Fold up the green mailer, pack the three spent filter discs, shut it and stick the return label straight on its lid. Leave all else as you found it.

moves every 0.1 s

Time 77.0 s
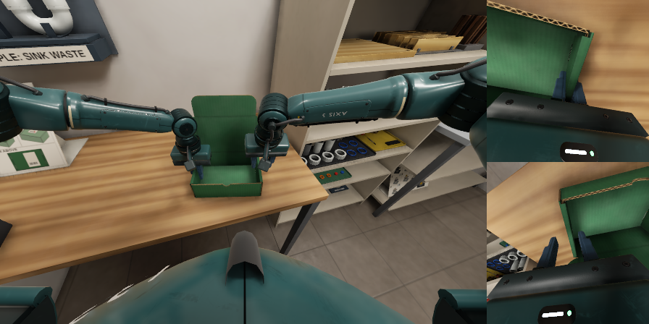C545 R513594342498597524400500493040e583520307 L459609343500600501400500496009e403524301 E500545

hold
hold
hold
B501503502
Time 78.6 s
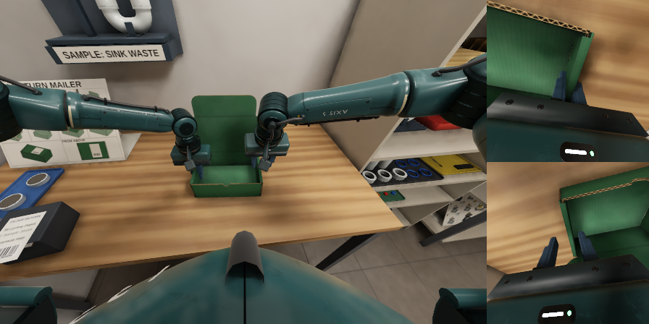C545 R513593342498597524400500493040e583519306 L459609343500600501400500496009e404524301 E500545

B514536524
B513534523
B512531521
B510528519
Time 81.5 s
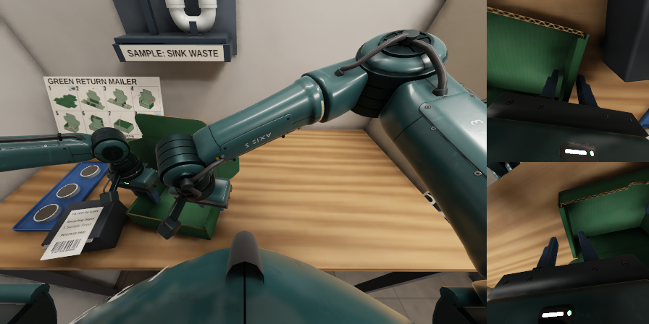C545 R479593304504597524401500517040e546516310 L427608318500600500402500520035e373529271 E500545

hold
L500498500501500500500
R500501500500501500500 L500484499507500499500
L500468497513500497505
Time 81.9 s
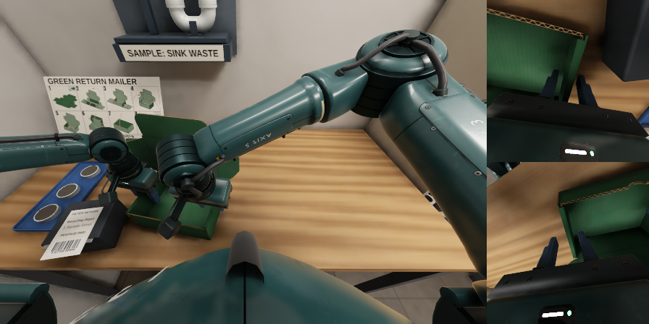C545 R479593304504597524402500518040e546516309 L427606318500600504402500520035e372529268 E500545

R500500500500500500500 L500460496515500496500
R501498500500501500500 L500462496514499497500
R505490500499506502500e507492499 L499470495509493498500
R509482498498513504500 L497478493503487499500
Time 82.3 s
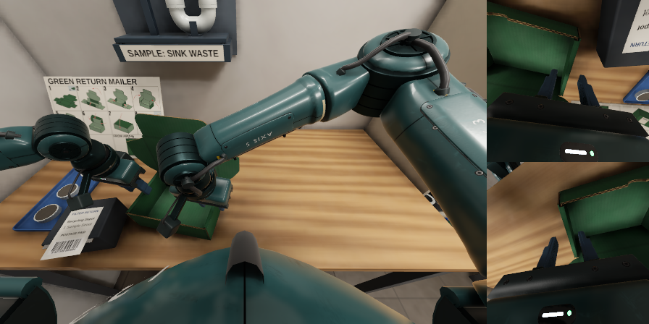C545 R480591304504597523402499521040e547515310 L427591316504597523401500516040e367530255 E500545

R513479496497516505500 L497482492500484500500
R515481495497517504500 L497483492500483500500
R518485493497517504500 L497483492500483500500
R521488491496516504500 L496483492499483500500
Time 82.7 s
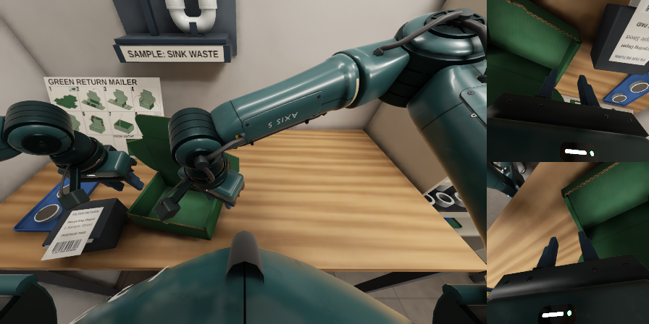C545 R486584302503598518411494544040e556512309 L425583313499597524400501492040e367529253 E500545

R526491490496516505500 L497483492499483500500
R531494490497517505500 L497483492499483500500
R538499492497517504500 L497482492500483500500
R543502496497515504500 L497482492500484501500
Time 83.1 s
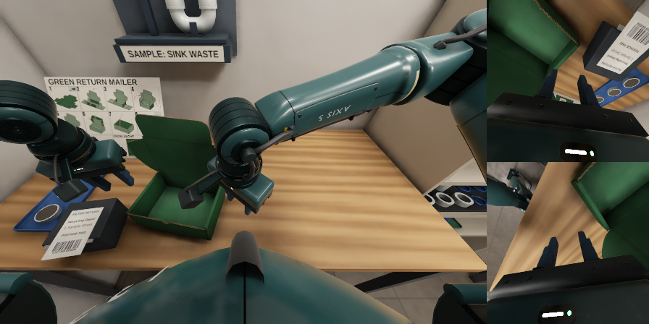C545 R499581299500599513424491565040e571511307 L424576309493597523405501468040e367528252 E500545

R546505504497514503500e553505485 L497483492499484501500
R547506511497512503500 L497484492499484500500
R544505519498509502500 L498490495500490500500
R541505525499507502500
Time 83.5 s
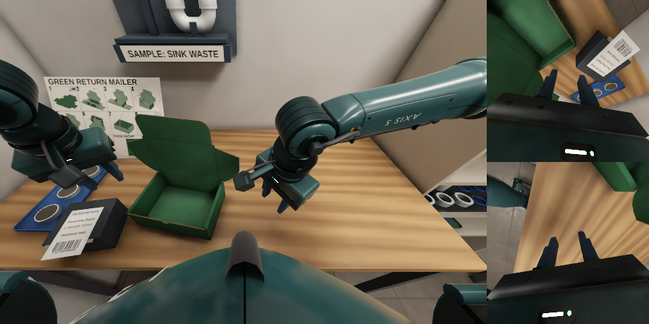C545 R518583303497600509437491577040e594515300 L423569306489597520414501449040e367526253 E500545

R538503532499505501500 L500500500
R535502536500503500500
R533501538500502500500e521506484
R530501536500502500500
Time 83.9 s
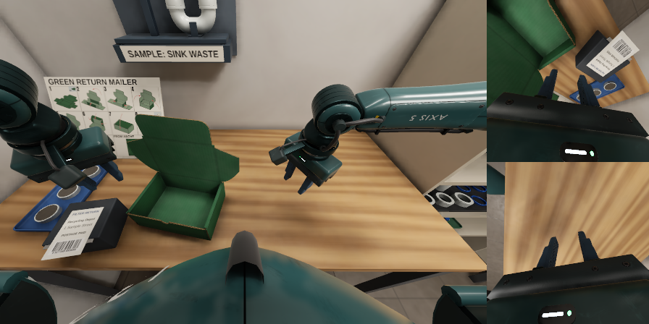C545 R533585317496600509442491581040e607520292 L423569306488597521414501449040e367526253 E500545

R519501524
R507501509
hold
hold
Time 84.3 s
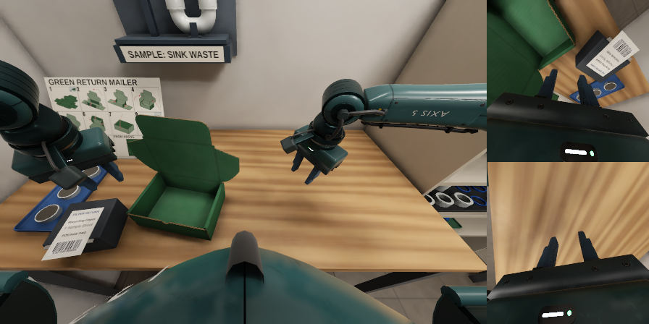C545 R538585324496600509443491581040e610521290 L423570306488597520414500449040e367526253 E500545

hold
hold
L500500499
hold
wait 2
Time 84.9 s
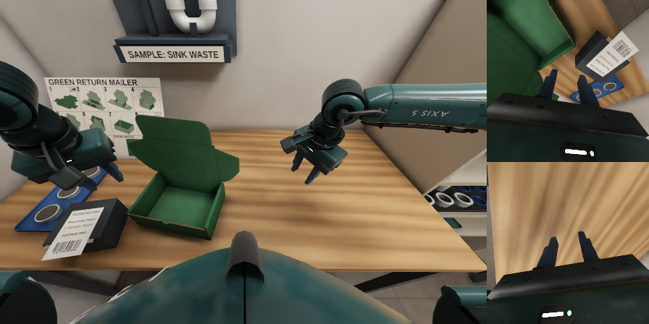C545 R538585323496600509443491581040e609521290 L423570306488597520414500449040e367526253 E500545

R500498500 L500498500e500496499
R500493500e500492499 L500493500e500490499
R500486500e500485499 L500486500e500484500
R500479500e500480500 L500479500e500480501
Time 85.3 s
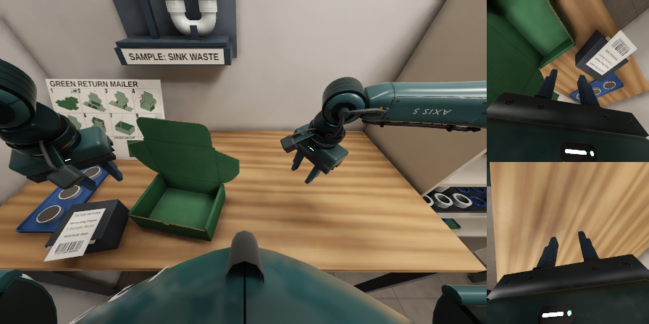C545 R538584323496600509443491581040e609520290 L423569306488597520414500449040e367525252 E500545

R500474500e500477500 L500474500e500477501
R500473500e500476499 L500473500e500476500
R500478500e500479499 L500478500e500478500
R500481500e500481500 L500481500e500480500
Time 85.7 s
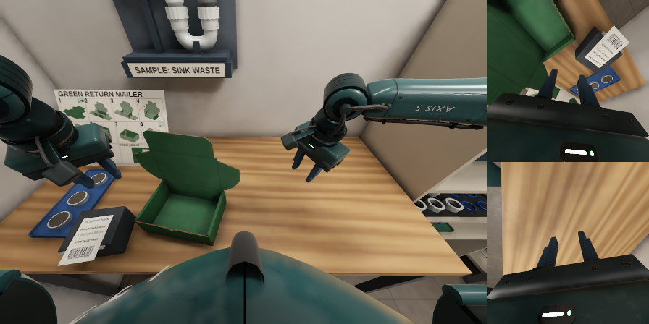C545 R538583323496600509443491581040e609520290 L423568306488597521414500449040e367524253 E500545

R500481500e500480500 L500481500e500481500
R500480500e500480500 L500480500e500481500
R500481500e500481500 L500481499e500481500
R500481500e500481500 L500481500e500480500
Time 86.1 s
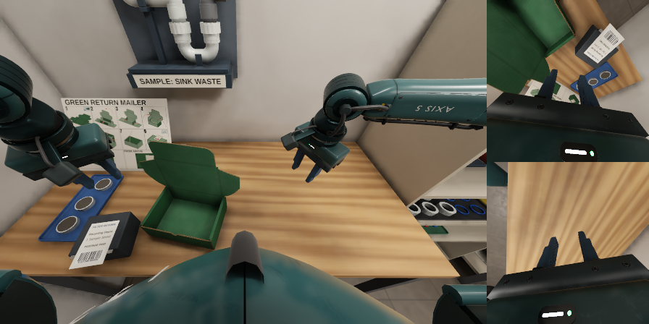C545 R538583323496600509443491581040e609520289 L423568306488597520414500449040e367524253 E500545

R500481500e500481500 L500481500e500480500
R500481500e500480500 L500481500e500480501
R500484500e500480501 L500484500e500480500
R500491500e500487501 L500491500e500486500
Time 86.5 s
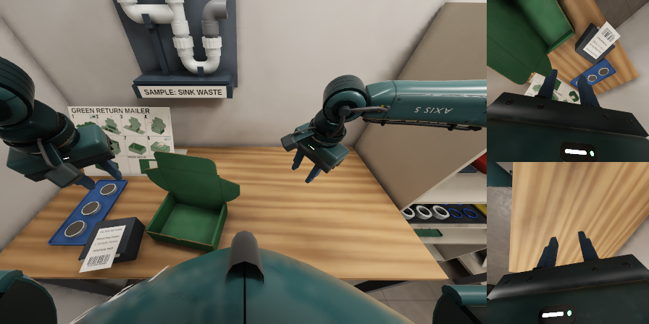C545 R538584324496600509443491581040e609520290 L423569306488597520414500449040e367525253 E500545

L500497500
hold
R500499500
hold
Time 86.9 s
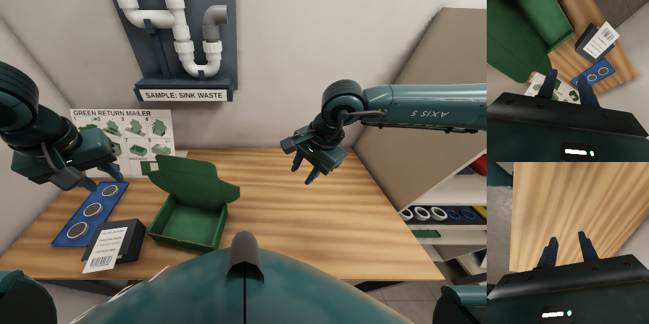C545 R538585323496600509443491581040e609521290 L423570306488597520414500449040e367525252 E500545

hold
L485513505499504500503
L470527509498508499507
L462535510497510499500
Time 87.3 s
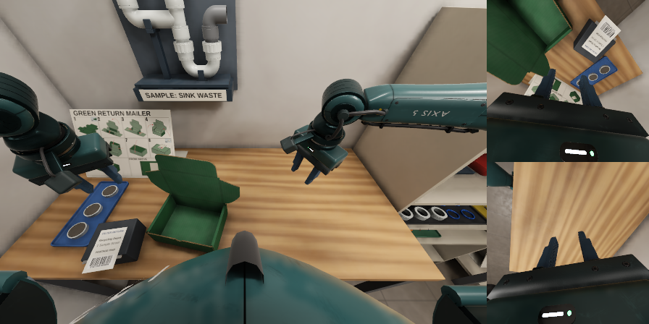C545 R538585323496600509443491581040e609521290 L417575308490598519411500454047e365530248 E500545

L462534511497511499504
L463533511498511500500
L463533511498510500503
L463534510498510500500
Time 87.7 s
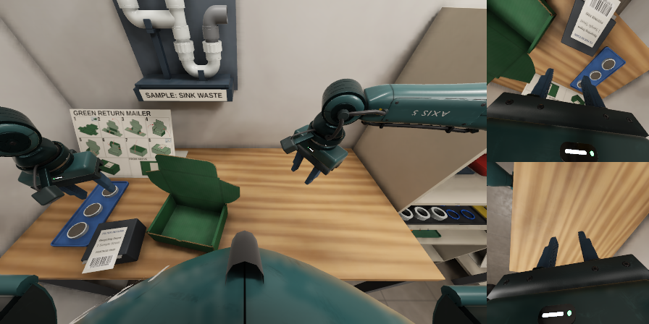C545 R538585323496600509443491581040e609521290 L401589312494598517405499468054e364537239 E500545

L463534511498510500504
L463533511498511500500
L463533511498511500503
L463533510498510500500
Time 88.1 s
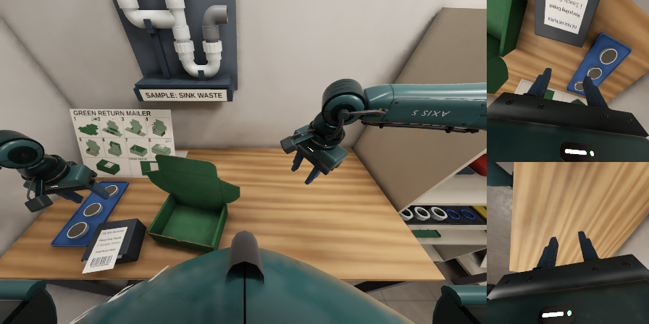C545 R538585323496600509443491581040e610521290 L385604317496599514401499483061e364538238 E500545

L463533510498510500504
L463532511498511500500
L463532511498511500503
L463532511498510500500
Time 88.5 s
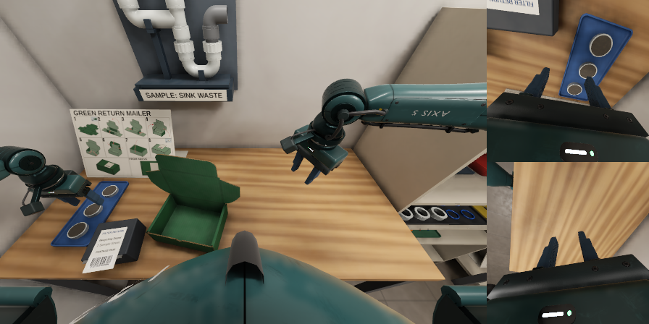C545 R538585323496600509443491581040e610521290 L369618321499599511400499498068e365537244 E500545

L462533511498510500504
L462533511498511500500
L465531510498510500500
L478519506499506500500
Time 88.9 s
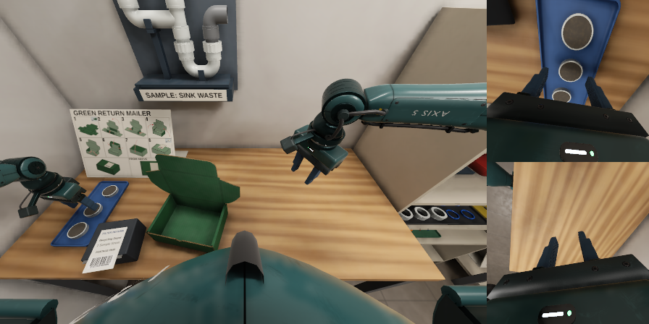C545 R538585323496600509443491581040e610521290 L354632325501600507401500513072e368539258 E500545

L491506503
hold
hold
L503505502
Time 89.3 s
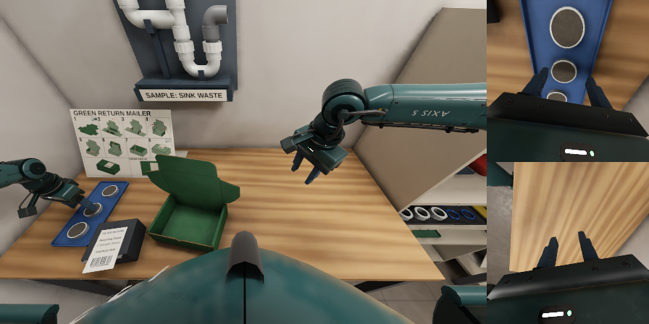C545 R538585323496600509443491581040e609521290 L352634326501600507401500515072e368540260 E500545

L505511504500501500500
L505513505
L504513504
L503512503
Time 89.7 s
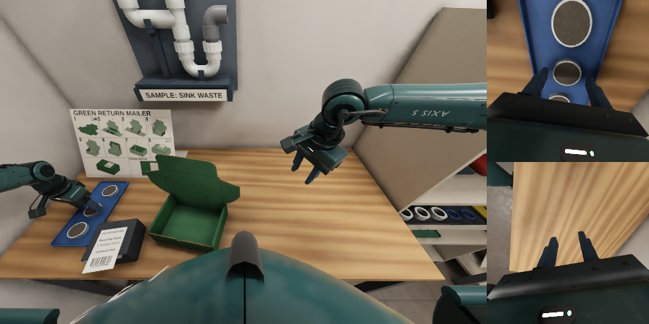C545 R538585323496600509443491581040e609521290 L354639328501600507401500516072e370542263 E500545

L501512500500500501500
L500507500
hold
hold
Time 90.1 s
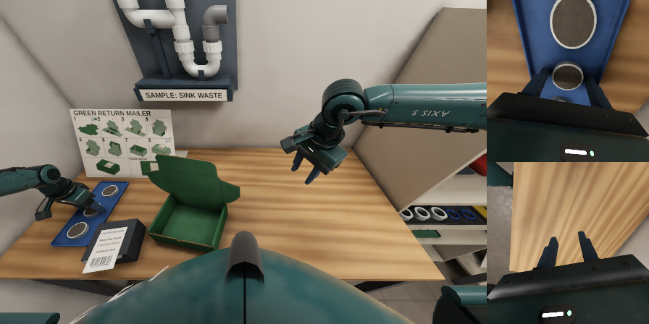C545 R538585323496600509443491581040e610521290 L354642328501600507401499516072e371544265 E500545

L500500500500500500495
hold
L500500500500500500495
hold
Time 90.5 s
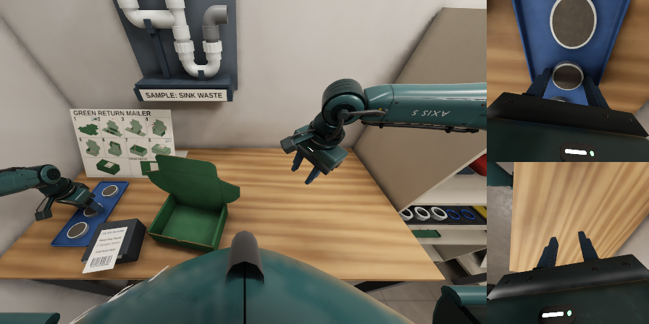C545 R538585323496600509443491581040e609521290 L354642328501600507401499516063e371544265 E500545

L500500500500500500495
hold
L500500500500500500495
hold
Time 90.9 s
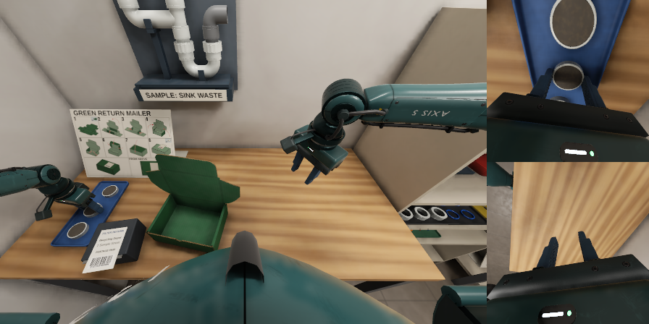C545 R538585323496600509443491581040e609521290 L354642328501600507401499516055e371544265 E500545

L500500500500500500495
hold
L500498500
L500488500
L503477499
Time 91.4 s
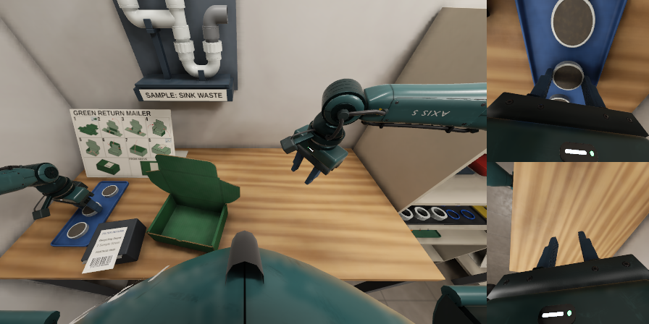C545 R538585323496600509443491581040e610521290 L354639328500600507401499516055e370543264 E500545

L520475495
L538480491
L547483489
L548483490500501499500
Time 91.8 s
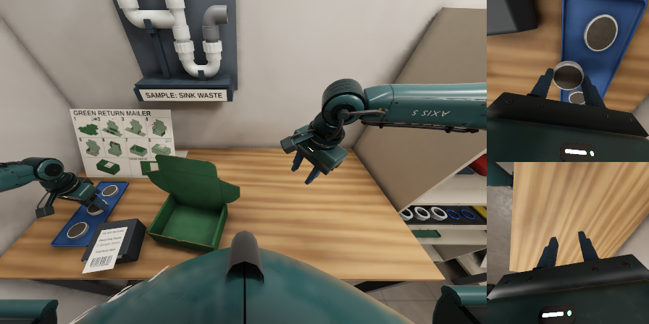C545 R538585323496600509443491581040e609521290 L369630325500600507401499516055e367539255 E500545

L548484490
L548485491499501499500
L549485492
L549486492
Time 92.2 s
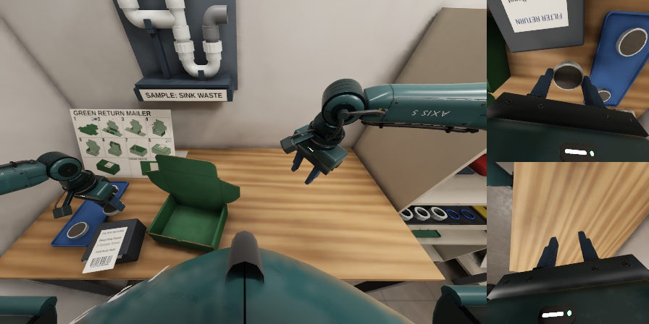C545 R538585323496600509443491581040e609521290 L390623321501600507402500517055e366538252 E500545

L549486492500501500500
L549487491
L550489491500501500500
L550491491
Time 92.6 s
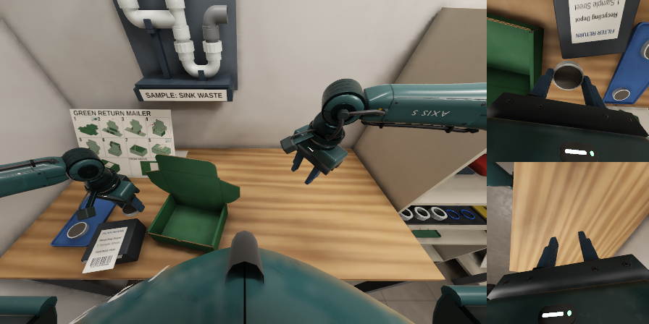C545 R538585323496600509443491581040e609521290 L411618317500600507402499519055e367537256 E500545

L550494491e509496526
L550496490499501499500e512496530
L550499489e514498532
L549502488500501500500e518500534
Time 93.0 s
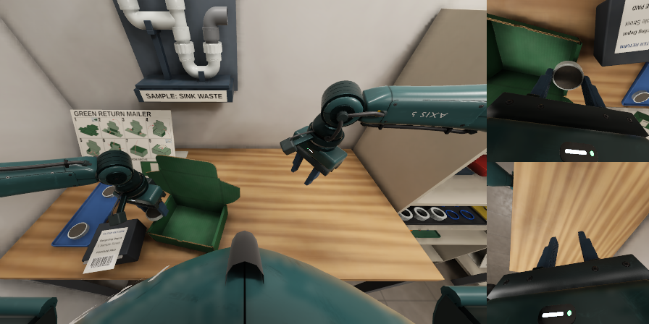C545 R538586323496600509443491581040e609521290 L432618313501600506402500520055e372536268 E500545

L549504487
L545506486500501500500
L529504491
L511502497
